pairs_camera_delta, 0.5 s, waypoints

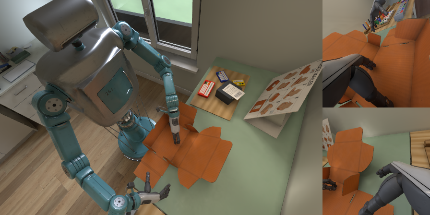R -16 361 721, 28 -35 89, 86 50 -8, 96, tips 15 -12 123, 21 106 124, 4 107 126. L 77 166 913, 3 59 81, -24 -78 58, 96, tips 15 11 122, 21 -106 124, 4 -107 125. Base. Camera 1638, -15 -53 -84

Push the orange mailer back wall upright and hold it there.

R: position x=+59 y=+3 z=-25 rotation rx=+26.6 ry=+12.0 rz=+14.5 thumb thumb_x=+0 thumb_y=+1 thumb_z=+1 index index_x=+0 index_y=+0 index_z=+0 middle middle_x=+0 middle_y=+0 middle_z=+0 | L: position x=+0 y=+4 z=+11 rotation rx=+0.5 ry=-0.5 rz=+0.3 thumb thumb_x=+1 thumb_y=-3 thumb_z=+1 middle middle_x=-1 middle_y=-4 middle_z=+0
